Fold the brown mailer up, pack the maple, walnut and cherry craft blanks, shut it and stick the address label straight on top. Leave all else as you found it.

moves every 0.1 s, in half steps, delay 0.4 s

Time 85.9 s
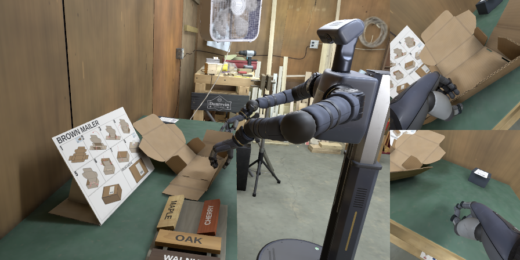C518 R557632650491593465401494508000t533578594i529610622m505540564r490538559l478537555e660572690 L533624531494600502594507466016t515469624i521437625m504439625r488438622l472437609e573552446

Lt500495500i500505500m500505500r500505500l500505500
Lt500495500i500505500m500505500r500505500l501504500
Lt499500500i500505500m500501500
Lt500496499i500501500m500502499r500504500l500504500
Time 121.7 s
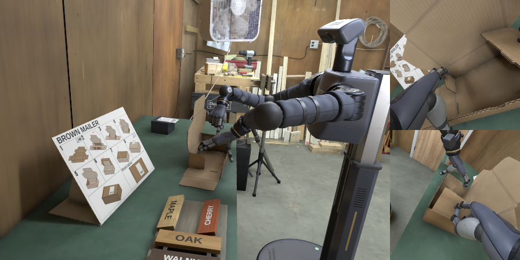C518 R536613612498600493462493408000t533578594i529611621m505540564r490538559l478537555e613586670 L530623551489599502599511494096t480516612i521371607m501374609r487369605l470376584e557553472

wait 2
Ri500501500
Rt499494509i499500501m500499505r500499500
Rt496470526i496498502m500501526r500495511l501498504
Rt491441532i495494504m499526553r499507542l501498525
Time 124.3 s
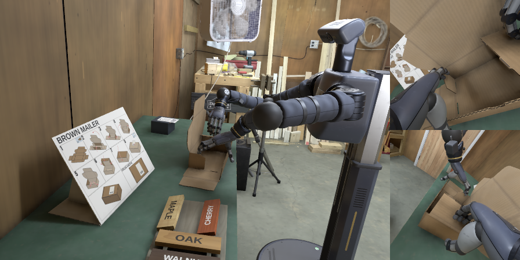C518 R534614605495599484472483406034t517529622i520576625m504580625r488583622l473583611e610589665 L530623551489599502599511494096t480518611i521371607m501374608r487369605l470376584e557553472

R493512485493500501500i500508500
R493512485493500501500m500503501
R494510487493500501500i500498500m500504501
R494510487494500502500i500495500m500504502
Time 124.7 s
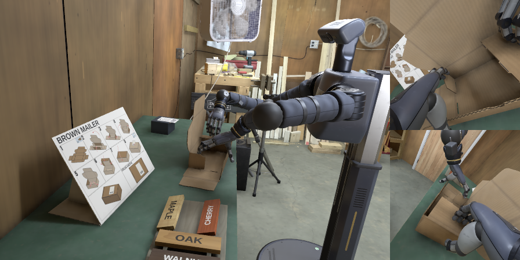C518 R534615603494597478473477407053t515513624i521582625m504581625r488582622l472584609e611591664 L530623552489599502599511494096t480518611i521371607m501374608r487369605l470376584e557553472

R494510490494500502500
R493508492
hold
hold
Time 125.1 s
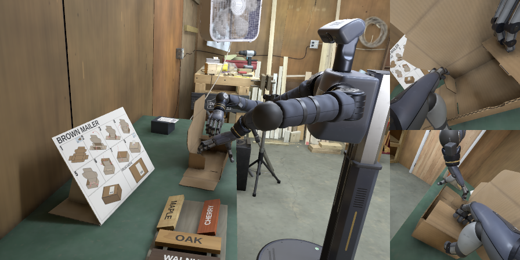C518 R533616600492596472473471408057t515512624i521585625m504582625r488582622l472585609e611593663 L530623551489599502599511494096t480518611i521371607m501374608r487369605l470376584e557553472

R500516497509500495500t500502500i500498500m500499500r500498500l500497500
R505526496518500493500t500505500i500495500m500495500r500495500l500494500
R503530495525500492500r500495500l500494500
R499530498528500492500t500505500i500495500r500495500l500494500
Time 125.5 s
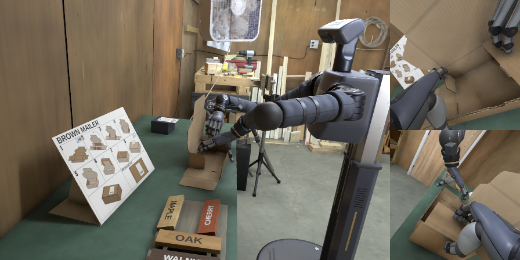C518 R532616599491595470474469409056t515512624i521582625m504583626r488582622l472585609e612594662 L530623551489599502599511494096t480518611i521371607m501374608r487369605l470376584e557553472

R497528503526500493500t500499500i500495500m500499499r500495500l500494500
R497526503523500493500t501500500i499500500m500499499l500497500
R497522503518500493500t500506500i500498500m500498500
R498520504512500495500m500498500
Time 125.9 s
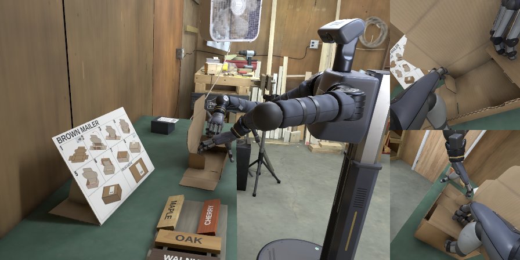C518 R533621598495598483472483405049t515516624i521578625m504580626r488578622l472579609e609592661 L530623551489599502599511494096t480518611i521371607m501374608r487369605l470376584e557553472

R498520507t500507499i500497500m500497500r500499500l501499500
R498518507t500505499i500495500m500496500l501497500
R498518507t500504500m500496500r500499500
R498516507t500503500i500496500m500497500r500499500l500497500
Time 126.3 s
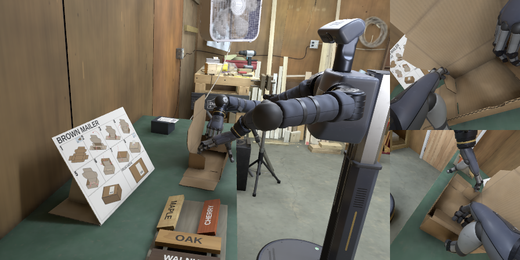C518 R534626599500600498472498404043t515519624i521576625m504578625r488574622l472575609e606590660 L530623551489599502599511494096t480518611i521371607m501374608r487369605l470376584e557553472

R498514507t500503500i500496500m500497500r500499500l500497500
R500514506t500503499i500495499m500497499r500499500l500497500
R500512506t500504499i500495499m500497499r500499500l500497500
R498510504t500504499i500495499m500497500r500499500
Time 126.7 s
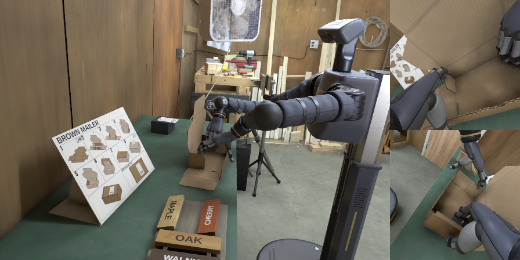C518 R534629601500600499472499404033t515525624i521572625m504574625r488573622l473572609e607591660 L530623551489599502599511494096t480518611i521371607m501374608r487369605l470376584e557553472

R497508503t500504499r500498500
Rt500505499i500496499m500498500l500499500
Rt500505499i500495499m500497499l500498500
Rt500506499i500495499r500498500
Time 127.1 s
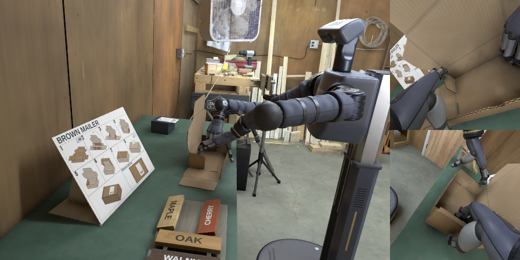C518 R535631602500600499472499404026t515529623i521569625m504571624r488572622l473568609e608592661 L530623551489599502599511494096t480518611i521371607m501374608r487369605l470376584e557553472

Rt501506499i500495500m500497500
Rt501508498i500495499r500498499l500498500
Rt501509498i499494499m500497500r500498499l500498500
Rt501510497i499493498m500497499l500497500
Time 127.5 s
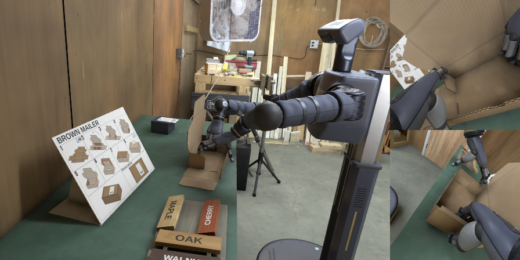C518 R535631602500600500472500404018t516533622i521565624m504568624r488570622l472567609e608592661 L530623551489599502599511494096t480518611i521371607m501374608r487369605l470376584e557553472

Rt501511496i500493498m500497499
Rt501513496i500493499m500497500r500499500l500498500
Rt501512496i500493499m500497500
R496498498t501512496i500493499m500497500l500498500
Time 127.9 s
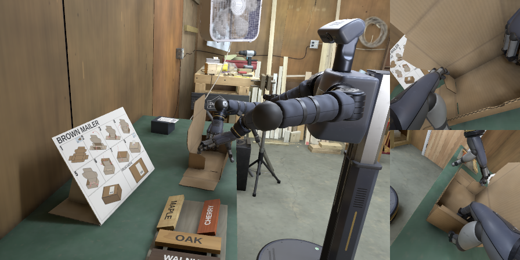C518 R535631602500600500472500404013t516536622i521562624m504564624r488567621l472565609e608592661 L530623551489599502599511494096t480518611i521371607m501374608r487369605l470376584e557553472

R496494498t501514495i500492497m500496499r500499500l500498500
R497492497t501515494i499490496l500497500
R497494497t501517493i499489496m500496499r500499500
R496496498t501518493r500499500
